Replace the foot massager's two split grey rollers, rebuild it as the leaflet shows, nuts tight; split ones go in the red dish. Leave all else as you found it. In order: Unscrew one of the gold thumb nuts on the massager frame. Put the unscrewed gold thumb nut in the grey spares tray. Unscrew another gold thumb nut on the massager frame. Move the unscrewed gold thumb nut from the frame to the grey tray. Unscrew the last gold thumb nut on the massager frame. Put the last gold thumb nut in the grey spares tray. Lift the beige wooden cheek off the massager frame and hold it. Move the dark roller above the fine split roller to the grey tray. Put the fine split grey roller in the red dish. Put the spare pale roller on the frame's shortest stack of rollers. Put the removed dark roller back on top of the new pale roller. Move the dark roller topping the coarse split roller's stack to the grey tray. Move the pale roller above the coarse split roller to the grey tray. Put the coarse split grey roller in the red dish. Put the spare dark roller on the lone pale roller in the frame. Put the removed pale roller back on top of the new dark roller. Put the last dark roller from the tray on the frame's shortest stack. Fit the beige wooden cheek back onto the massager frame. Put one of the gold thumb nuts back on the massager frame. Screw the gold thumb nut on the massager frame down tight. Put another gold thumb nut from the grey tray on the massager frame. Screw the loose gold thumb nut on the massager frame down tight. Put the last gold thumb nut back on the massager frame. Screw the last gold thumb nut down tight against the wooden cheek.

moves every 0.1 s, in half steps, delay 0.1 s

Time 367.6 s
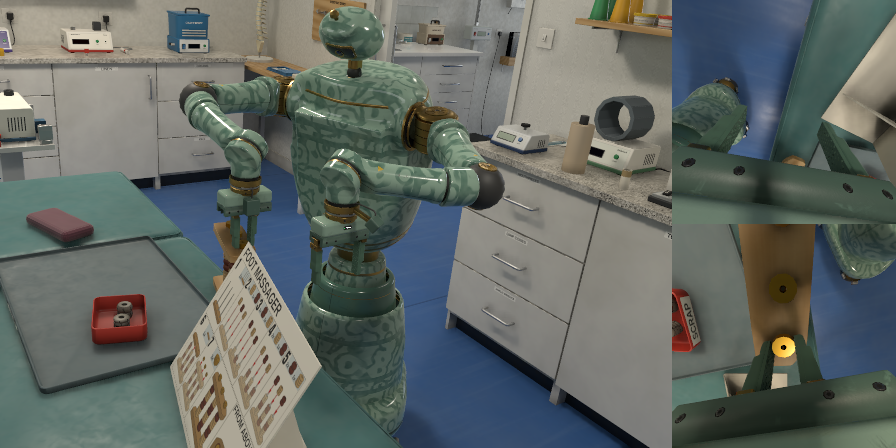C522 R462650577501600500593500537026e424581638 L512645536500600499418500443087e582597555

R500498503500608500500
R500498503500606500500
R502498504500606500500
R502496504500606500500
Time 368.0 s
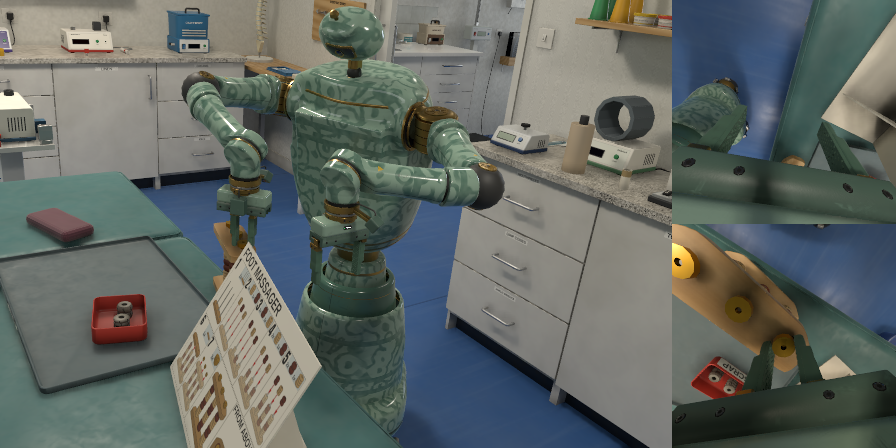C522 R462650577501600500591499458026e426575637 L512645536500600499418500443087e582597555

R500496503501606501500
R500496503500608500500
R500496503499584501500
R500496503499540501500
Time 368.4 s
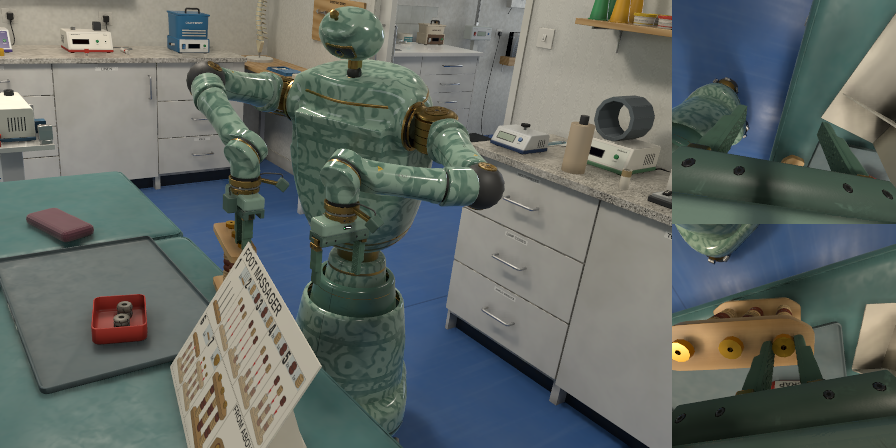C522 R462651577501600500534500406026e429569637 L512645537501600499418500443087e582597555

hold
hold
R501496501500500500510
R501496501500500500509
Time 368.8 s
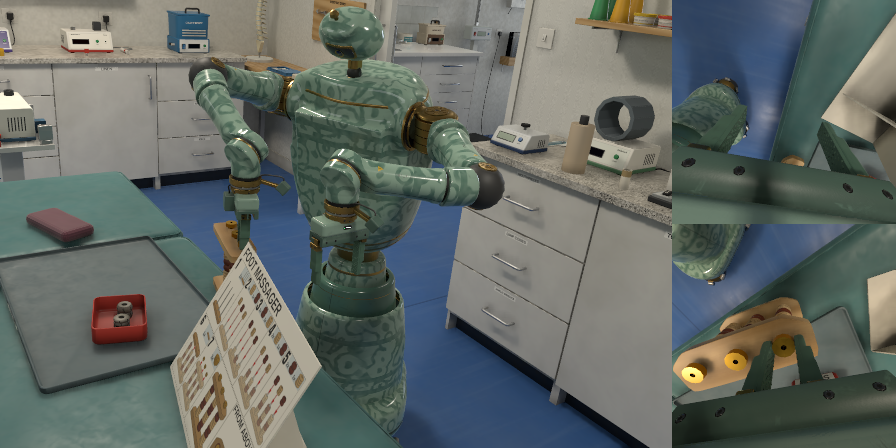C522 R462651577500600500525500403026e429568637 L512645537500600499418500443087e582597555

hold
hold
R500500500500492500500
R500500500500456500500e496506502
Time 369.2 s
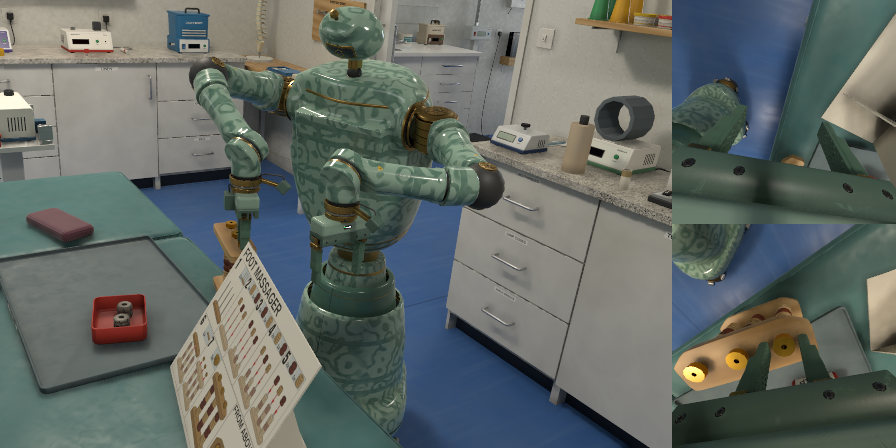C522 R462650577500600500526500403035e429568637 L512645537500600499418500443087e582597555

R500498503500416500500
R500498503501396501500
R499500501501392501500
R500500500501394501500
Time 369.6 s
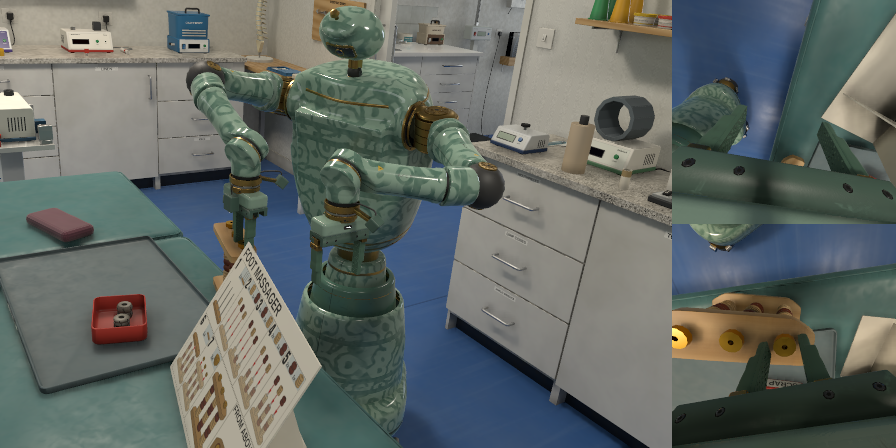C522 R462650577500600500578500437035e426574637 L512645537500600499418500443087e582597555

R501500501501394499500
R500500503501394499500
R499500501500394500500
R500500500501394501500
